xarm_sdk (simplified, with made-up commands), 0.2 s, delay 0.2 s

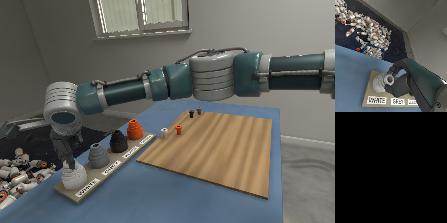R 770 -236 87, 0 0 -100, 81 -59 0, 27, tips 15 26 125, 25 68 126, 6 67 125, -10 42 56, -22 42 51. Base. Camera 376 124 406, 23 -89 -40, -97 -22 -9
arm.set_servo_cartesian([770.1, -235.5, 86.8, 179.9, 0.1, 54.2])
arm.set_gripper_position(237)
arm.move_thumb(15.4, 25.9, 124.6)
arm.move_index(24.6, 68.0, 125.6)
arm.move_middle(6.2, 67.2, 124.8)
arm.move_ring(-9.7, 42.3, 56.1)
arm.move_little(-21.9, 41.7, 51.4)
base.move(0.0, 0.0, 0.0)

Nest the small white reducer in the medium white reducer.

arm.set_servo_cartesian([769.6, -235.7, 86.0, 179.9, 0.2, 54.1])
arm.set_gripper_position(355)
arm.move_thumb(15.4, 19.6, 124.5)
arm.move_index(24.6, 74.4, 125.7)
arm.move_middle(6.2, 76.1, 125.7)
arm.move_ring(-9.7, 39.3, 59.1)
arm.move_little(-21.9, 39.7, 55.4)
base.move(-0.1, 0.0, 0.0)
